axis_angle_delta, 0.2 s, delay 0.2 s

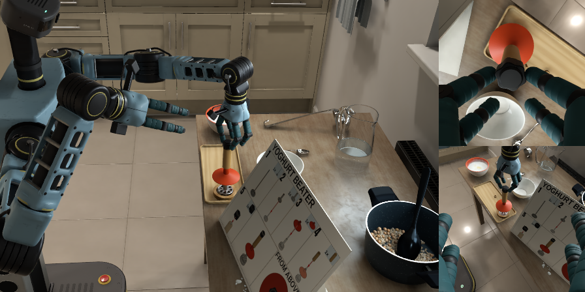R 370 -268 1215, 52 64 -57, 81 -57 11, 112, tips 19 -66 131, 19 66 131, -19 66 131, -19 -66 131. L 579 17 949, 0 0 -100, -52 85 0, 26, tips 19 20 131, 19 -22 132, -19 -21 131, -19 22 131. Base. Camera 403 -1181 1778, 9 81 -58, 100 -9 3

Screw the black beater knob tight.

right position: 0.0 -0.1 0.0; rotation: -0.93 -0.26 -0.27 0.1
left position: 0.0 0.0 0.0; rotation: 0.03 0.07 1.00 0.8; gripper: 0.8; thumb: 0.0 -1.4 -0.6; index: 0.0 2.3 -0.9; middle: 0.0 2.2 -0.9; ring: 0.0 -2.2 -0.8
base: 0.0 0.0 0.0
